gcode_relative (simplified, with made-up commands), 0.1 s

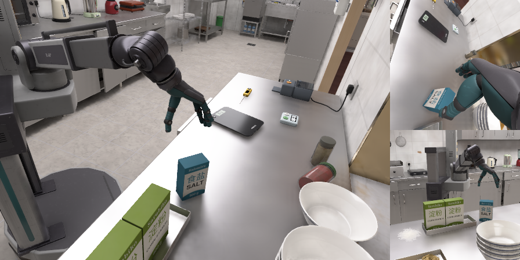R 348 -643 213, -5 -20 -98, 100 -2 -5, 93, tips 15 -10 122, 21 103 119, 4 105 123, -13 105 119, -28 102 98. Camera 27 -1147 582, 48 69 -54, 85 -52 9

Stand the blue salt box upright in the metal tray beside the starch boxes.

G91 G1 X-1.2 Y-14.1 Z-8.6 A-1.6 B0.4 C0.0 S93.1
